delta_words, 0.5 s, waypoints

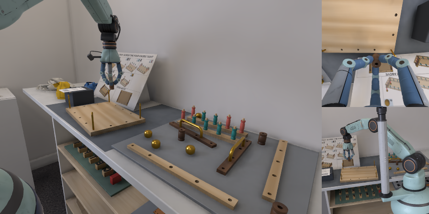R -228 150 857, 0 100 -1, -17 1 99, 16, tips 0 -14 146, 15 9 146, -15 9 146. Base. Camera 284, 1 30 96, 100 -3 0

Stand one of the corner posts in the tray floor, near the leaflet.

R left 33 down 8 away 59 tipaway 0 close 15t500509496i487493493m513494494 B500500500
